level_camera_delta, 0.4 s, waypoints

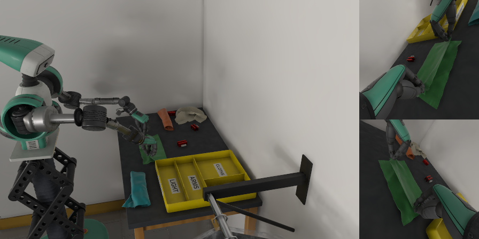R -194 1016 1545, 5 100 8, 65 -10 75, 0, tips 15 42 125, 22 54 126, 4 53 126, -13 47 122, -27 49 109. L -237 1013 1756, 10 99 -3, -92 10 39, 0, tips 15 -42 125, 21 -49 125, 4 -50 127, -12 -47 122, -27 -49 109. Base. Camera 1069, -1 47 88, 100 3 0

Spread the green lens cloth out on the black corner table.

R496506499499498501500t502520492i499488495m500493497r500501500l500500500 L496506498500503503500t502478492i499511495m501509495r500500500l500499500 B500500500
